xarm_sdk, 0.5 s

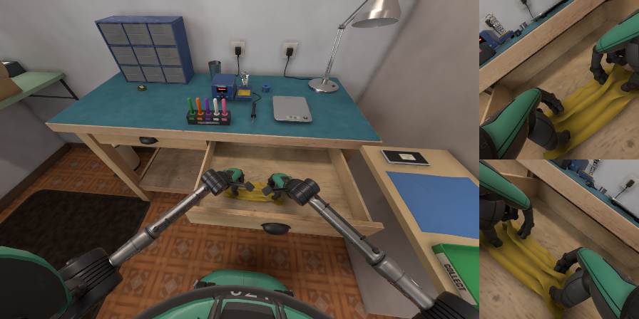R 460 -95 737, 0 14 -99, 99 16 2, 29, tips 15 25 124, 23 68 125, 6 69 125, -10 40 66, -21 39 59. L 470 47 737, 0 -14 -99, -98 17 -3, 39, tips 15 -19 124, 23 -72 126, 7 -74 125, -10 -40 66, -21 -39 59. Base. Head 5 44. Camera 119 7 1327, 65 6 -76, 9 -100 -1
right.set_servo_cartesian([459.9, -94.6, 736.9, 178.6, -7.8, 99.3])
right.set_gripper_position(253)
right.move_thumb(15.2, 25.1, 123.8)
right.move_index(23.5, 68.1, 124.8)
right.move_middle(6.3, 69.2, 124.7)
right.move_ring(-10.1, 40.5, 66.3)
right.move_little(-20.9, 39.1, 59.2)
left.set_servo_cartesian([470.4, 47.3, 737.4, -178.3, -8.1, -100.3])
left.set_gripper_position(347)
left.move_thumb(15.0, -18.6, 124.3)
left.move_index(23.3, -71.9, 125.5)
left.move_middle(6.7, -73.9, 125.3)
left.move_ring(-9.8, -39.8, 65.8)
left.move_little(-21.5, -39.5, 59.1)
base.move(0.0, 0.0, 0.0)
head.move(5.0, 44.0)

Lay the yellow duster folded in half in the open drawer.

right.set_servo_cartesian([466.6, -93.5, 734.7, 178.6, -7.8, 99.3])
right.set_gripper_position(418)
right.move_thumb(13.8, 14.3, 124.8)
right.move_index(23.5, 75.2, 125.7)
right.move_middle(6.3, 80.9, 125.9)
right.move_ring(-10.1, 40.5, 66.5)
right.move_little(-21.4, 39.2, 58.9)
left.set_servo_cartesian([476.4, 45.8, 735.2, -178.5, -8.2, -100.3])
left.set_gripper_position(515)
left.move_thumb(14.9, -8.4, 124.2)
left.move_index(23.3, -79.6, 125.6)
left.move_middle(5.8, -86.3, 126.3)
left.move_ring(-9.8, -39.8, 65.9)
left.move_little(-21.1, -39.5, 58.7)
base.move(0.0, -0.2, 0.0)
